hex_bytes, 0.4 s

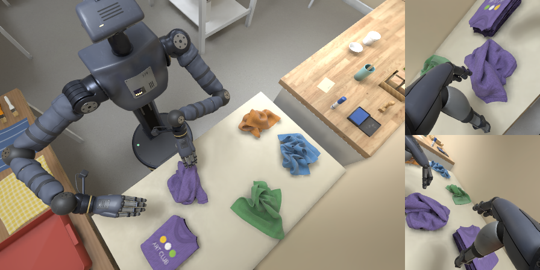R -266 817 48, 43 90 -1, 90 -43 -2, 96, tips 15 -12 123, 21 106 124, 4 106 125, -13 107 122, -28 104 102. L -76 917 273, 0 100 0, -36 0 93, 96, tips 15 12 123, 21 -106 124, 4 -106 125, -13 -107 122, -28 -104 102. Base. Camera 1839, 2 92 38, 100 -2 0

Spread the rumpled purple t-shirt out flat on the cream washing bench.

8008008008008008000008008008008008008008008008008008008008008008008A37D49228048098B04CC8027018127FF8F88138018DC8008018E080180C89B84A800800800
